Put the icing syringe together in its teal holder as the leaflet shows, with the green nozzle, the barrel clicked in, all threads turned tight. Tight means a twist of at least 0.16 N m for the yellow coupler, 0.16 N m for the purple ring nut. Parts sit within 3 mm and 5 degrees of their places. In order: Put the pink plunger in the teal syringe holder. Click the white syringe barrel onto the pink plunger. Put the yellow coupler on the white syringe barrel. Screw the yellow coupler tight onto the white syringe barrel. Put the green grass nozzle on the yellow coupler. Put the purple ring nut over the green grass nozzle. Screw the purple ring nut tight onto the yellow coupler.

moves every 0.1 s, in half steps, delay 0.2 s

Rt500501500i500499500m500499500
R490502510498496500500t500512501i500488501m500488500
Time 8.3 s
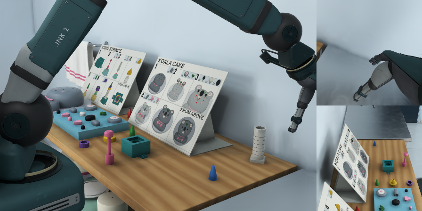C515 R590564448500600501599500513096t515488623i521606624m504606625e481479429

R477504528498490498500t500512501i500486501
R459504551496484498500t500514501i500487500m500488500
R443506567494476498500t500512500i500488500m500488500
R434508575492472496500t500512500i500488500m500488500
R428510579494472496500t500512500i500488500m500488500
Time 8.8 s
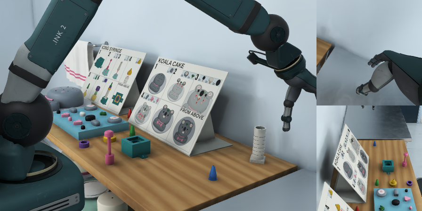C515 R584565455501600498598499522074t515503625i521590625m504593625e478478430

R424510582494470496500t500511500i500494500m500488500
R424510580494470496500t500503500i500495500m500495500
R424510578494470496500t500502500i500496500m500495500
R422510576494468496500t500499500i500499500m500499500
R420510576494468496500t500508499i500495499m500496499
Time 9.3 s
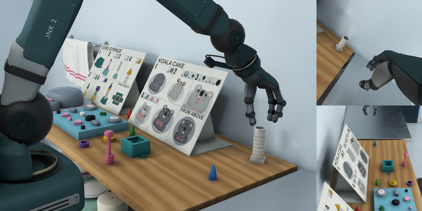C515 R565567475507599492588497548045t515517625i521576625m504576625e467473434

R418510576494468496500t500503500i500499500m500499500
R415510574494468494500t500508499i500494499m500497499
R415510572494466494500t500499500i500502500m500501500
R413508570496466494500m500501500
R411510570496466494500i500503501
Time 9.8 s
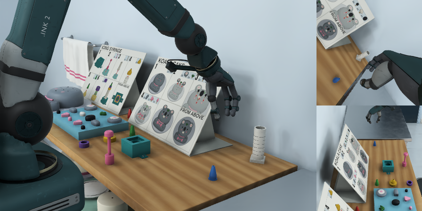C515 R544570494516598489569497573034t515523624i521571625m504573625e458470436

R409510568496466494500
R409512564496466494500
R409512562496466494500
R409510560496466494500
R407510558496464492500
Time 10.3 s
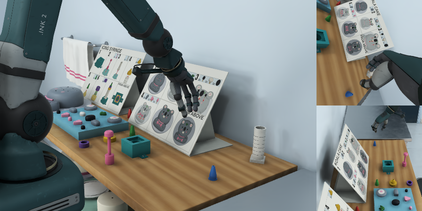C515 R521573511525596491542497591039t515520624i521574626m504574625e451469437

R405510556498464492500
R405510554498466492500
R407510552498466492500
R407510550498466492500
R411510546498468494500
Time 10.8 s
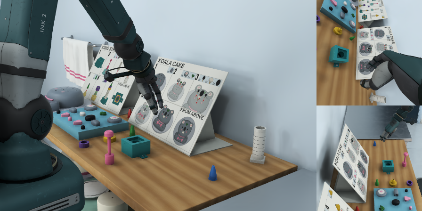C515 R498575525535594498510499599039t515520624i521574626m504574625e446469438

R425508538500474494500
R445506527500480496500
R464504517500488498500
hold
hold
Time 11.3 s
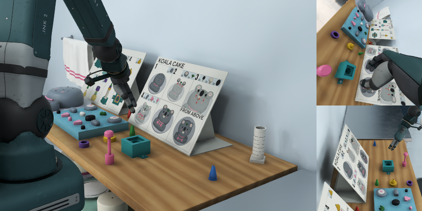C515 R480577534541591505486500599039t515520624i521574626m504574625e444469442

hold
R498500500
hold
B498500500
B489500500
B474500500
B460500500
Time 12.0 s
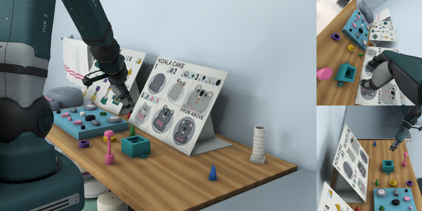C515 R479578535540591506485500599039t515520624i521574626m504574625e443469442

B455500500
B459500500
B471500500
hold
hold
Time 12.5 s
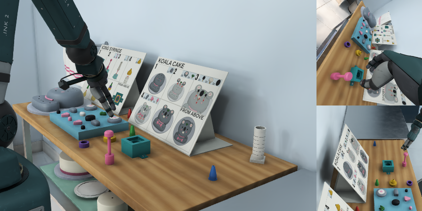C515 R466577523540591506485500599039t515520624i521574626m504574625e429469429

hold
hold
hold
hold
R502504500
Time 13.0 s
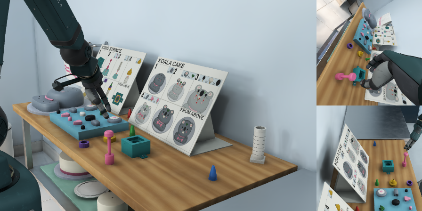C515 R462578520540591506485500599039t515520624i521574626m504574625e427469427

R502518498
R506538498500502500500
R510556500
R510564500500502500500
R506554498
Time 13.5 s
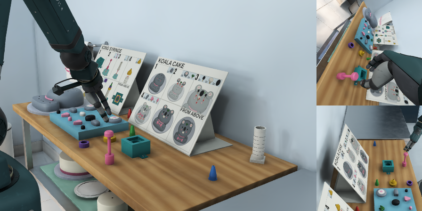C515 R463582520540591506486500599039t515520624i521574626m504574625e428470430

R502538498
R500520498
R500506500
hold
Rt500505500i500494499m500496500
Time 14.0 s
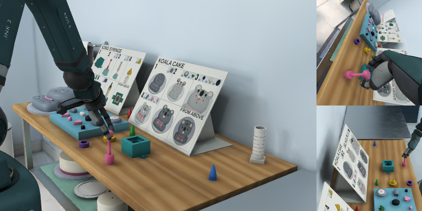C515 R464594520540591505487500599039t515520624i521574626m504574625e432474439

hold
Ri500495500m500496500
Rt500504500i500497500m500496500
Ri500497500m500496500
Rt500503500i500496500m500496500
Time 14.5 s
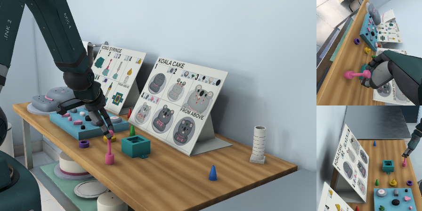C515 R464594520540591505486500599029t515525624i521568625m504570625e432474440

Rt500504500i500496500m500496500
Rt500499500i500501500m500496500
Rm500496500
Rt500503500i500498500m500501500
Rt501509498i500494499m500500499
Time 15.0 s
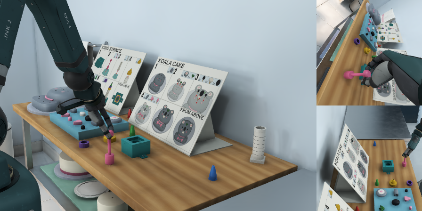C515 R464594520540591505487500599024t515526625i521566625m504564625e432474439

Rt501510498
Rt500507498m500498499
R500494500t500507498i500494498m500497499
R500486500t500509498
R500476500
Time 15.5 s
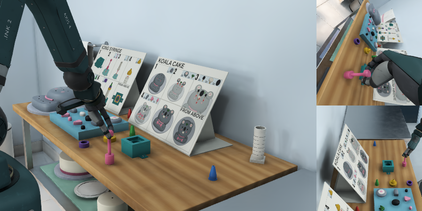C515 R464594520540591505487500599022t515528624i521565625m504565625e432474440

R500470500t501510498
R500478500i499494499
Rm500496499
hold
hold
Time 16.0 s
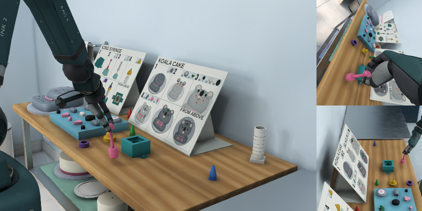C515 R464588520540591505486500599021t515529624i521563625m504565625e430472435

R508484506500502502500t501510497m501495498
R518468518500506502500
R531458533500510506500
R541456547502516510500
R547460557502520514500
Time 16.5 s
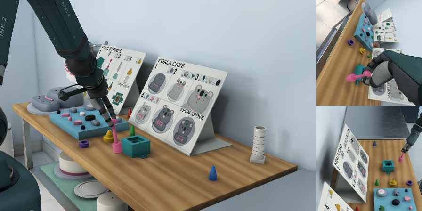C515 R467584523539592504489500599020t516529624i521563625m504565625e430472434

R551468563502522514500
R551484561504522514500t499507499i500496499
R545500555504520512500
R533512537502512508500t500509498
R518522520t500511497i499495498
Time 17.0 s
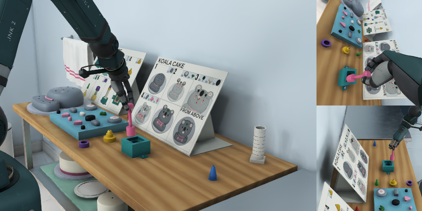C515 R479577538527596500509498600021t516528624i521563625m504565625e435475441

R508526508502502500500t500512497m500495498
R502526502
R500516498
R500506498
hold
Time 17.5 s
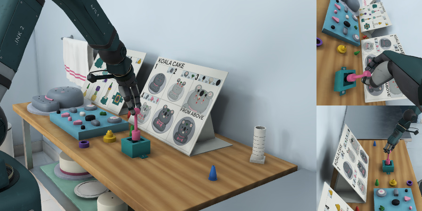C515 R483583542525597499513497599020t515529624i521563625m504565625e439480449

hold
R498502500498498500500
R498502498496498500500
hold
hold
hold
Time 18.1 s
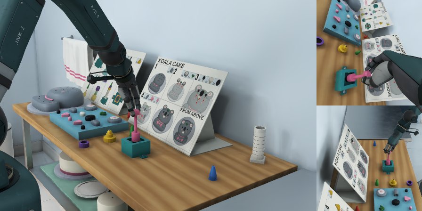C515 R482583542525597498512498599020t515529624i521563625m504565625e439480449

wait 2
R500502498
R500504498
R500506500
hold
R500504500
hold
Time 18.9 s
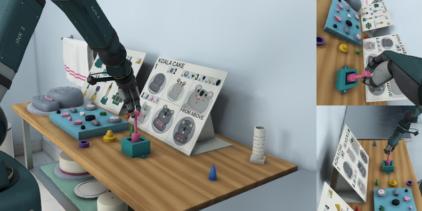C515 R482584542525597498512499599020t515529624i521563625m504565625e439480449

R500502500
hold
hold
hold
R500518498498500500500
R500534498
